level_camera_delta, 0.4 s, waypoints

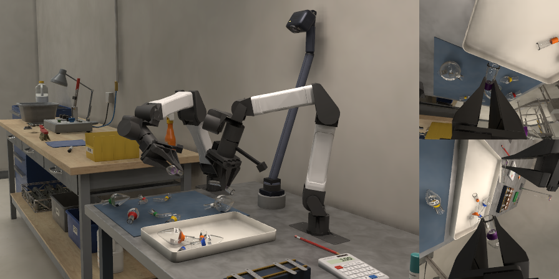R -95 309 1445, 57 54 -62, 59 -79 -14, 18. L 54 351 1425, -30 93 19, -67 -6 -74, 13. Camera 1331, 0 14 99, 100 -1 0

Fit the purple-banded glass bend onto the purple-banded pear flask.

R545533443503491466496 L487504491499509506496
